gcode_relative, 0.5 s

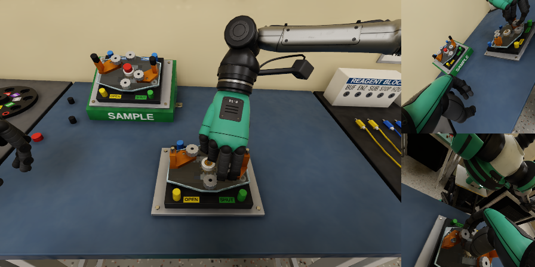R 379 -150 81, -3 2 -100, -88 46 3, 20, tips 14 29 124, 24 65 125, 6 63 125, -10 42 56, -22 42 51. L 428 205 109, 0 0 -100, -77 64 0, 21, tips 15 -28 125, 24 -65 126, 6 -64 126, -10 -40 66, -22 -39 60. Base. Head -16 32. Camera 176 -24 380, 69 -23 -69, -26 -96 6

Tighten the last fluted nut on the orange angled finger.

T1 G91 G1 X-0.3 Y0.0 Z-0.3 A0.2 B-0.2 C45.1 S27.3
T1 M100 (thumb) -1.7 -7.9 0.8
T1 M100 (index) 0.6 5.8 0.6
T1 M100 (middle) 0.0 6.3 1.2
T1 M100 (ring) -0.2 -1.0 1.0
T1 M100 (little) -0.4 -0.9 1.0
T2 G91 G1 X0.0 Y0.0 Z0.0 A0.0 B0.0 C0.0 S21.4
